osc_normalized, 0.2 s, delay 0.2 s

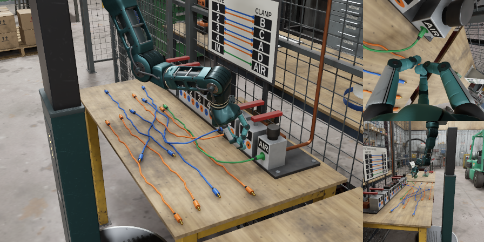R 370 -373 944, 43 -33 -84, 11 -90 42, 10, tips 0 -15 152, -10 -6 133, -12 7 152. Base. Camera -299 -1374 1605, 37 82 -44, 91 -42 -2

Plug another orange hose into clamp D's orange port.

[-0.011, -0.023, -0.036, 0.007, -0.015, -0.150, 0.86, 0.000, 0.000, 0.000, 0.000, 0.000, 0.000, 0.000, 0.000, 0.000, 0.000, 0.000, 0.000]
